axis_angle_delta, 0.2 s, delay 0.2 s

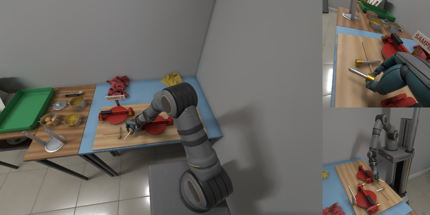R 408 291 59, -28 24 -93, 67 75 -1, 3, tips 13 27 104, 13 51 105, 5 34 54. Base. Camera 15 150 776, 61 -8 -79, -13 -99 0

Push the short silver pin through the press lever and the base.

position: 1.0 -0.5 4.0; rotation: -0.14 0.17 -0.98 21.0; gripper: 0.0; thumb: 0.3 1.9 -0.7; index: 0.3 -1.9 -0.8; middle: 0.0 0.0 0.0
